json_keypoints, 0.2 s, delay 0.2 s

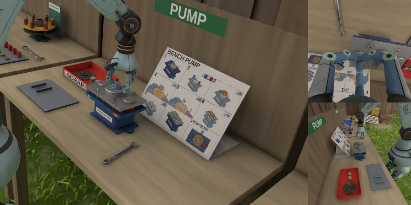R 415 -164 182, 1 -1 -100, 35 94 0, 8, tips 0 -12 131, 11 6 131, -10 6 131. Base. Camera -324 -1022 758, 64 60 -48, 73 -68 12
{"arm": {"points": [414.7, -163.4, 302.3, 410.6, -177.3, 182.4, 420.3, -151.1, 182.3], "thumb": [0.0, -12.0, 131.5], "index": [10.6, 5.8, 131.3], "middle": [-10.3, 5.7, 131.5]}, "base": [0.0, 0.0, 0.000]}

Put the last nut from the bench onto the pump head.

{"arm": {"points": [403.7, -66.5, 300.5, 401.0, -76.9, 180.5, 406.8, -57.8, 180.4], "thumb": [0.0, -5.7, 127.3], "index": [2.5, 0.8, 125.9], "middle": [-0.7, 0.4, 124.4]}}
